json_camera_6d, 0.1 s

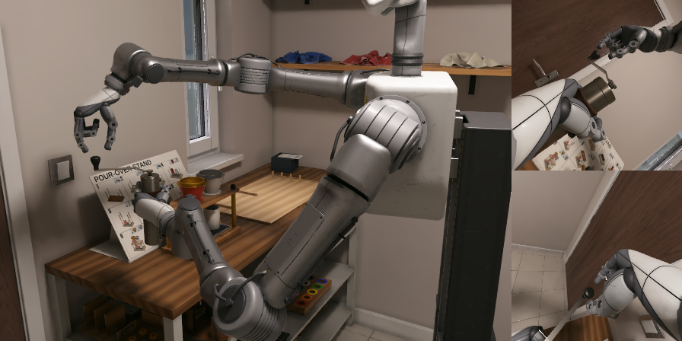R -398 -61 1223, 1 96 27, -93 11 -36, 22, tips 14 24 133, 17 77 135, 7 47 80, -11 44 71. L -274 38 1325, -4 -47 88, 98 13 11, 0, tips 18 -41 121, 22 -46 100, 6 -33 91, -9 -28 80. Base. Camera 1564, -1 -96 -27
{"right": {"position": [-0.398, -0.061, 1.223], "rotation": [0.375, 0.247, -0.894, -0.927, 0.112, -0.358], "gripper": 0.022, "thumb": [0.014, 0.024, 0.133], "index": [0.017, 0.077, 0.135], "middle": [0.007, 0.047, 0.080], "ring": [-0.011, 0.044, 0.071]}, "left": {"position": [-0.274, 0.038, 1.325], "rotation": [0.171, -0.872, -0.458, 0.984, 0.133, 0.115], "gripper": 0.000, "thumb": [0.018, -0.041, 0.121], "index": [0.022, -0.046, 0.100], "middle": [0.006, -0.033, 0.091], "ring": [-0.009, -0.028, 0.080]}, "base": [0.000, 0.000, 0.000]}

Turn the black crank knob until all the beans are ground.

{"right": {"position": [-0.398, -0.060, 1.224], "rotation": [0.374, 0.248, -0.894, -0.927, 0.112, -0.358], "gripper": 0.022, "thumb": [0.014, 0.023, 0.133], "index": [0.017, 0.077, 0.135], "middle": [0.007, 0.047, 0.080], "ring": [-0.011, 0.044, 0.071]}, "left": {"position": [-0.274, 0.038, 1.325], "rotation": [0.173, -0.875, -0.453, 0.984, 0.135, 0.114], "gripper": 0.000, "thumb": [0.027, -0.085, 0.099], "index": [0.022, -0.048, 0.057], "middle": [0.005, -0.044, 0.057], "ring": [-0.009, -0.045, 0.052]}, "base": [0.000, 0.000, 0.000]}
